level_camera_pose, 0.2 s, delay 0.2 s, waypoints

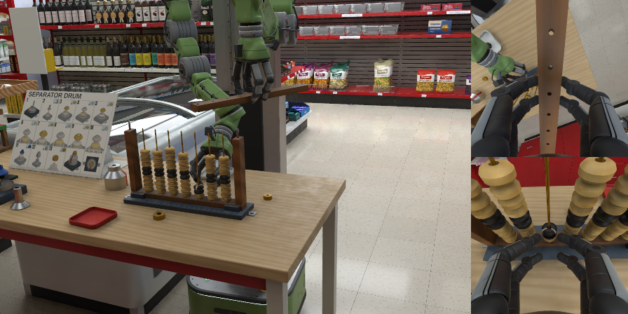R -111 508 1360, -31 64 -70, -91 0 40, 24, tips 19 -20 147, 18 20 146, -18 20 146, -18 -20 146. L 34 252 1296, 0 100 0, 59 0 -81, 27, tips 18 22 146, 18 -22 146, -18 -22 146, -18 22 146. Base. Camera 1372, -1 31 95, 100 5 0
R472627590469564430409500540024t500500500i500500500m500500500r500500500 L509563574500600500559500419027t500500500i500500500m500500500r500500500 B500500500

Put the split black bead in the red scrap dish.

R471630587469564430409499540025t500501499m500501500r500499500 L508563574500600500559500419013t500476490i498533483m498531486r498470486
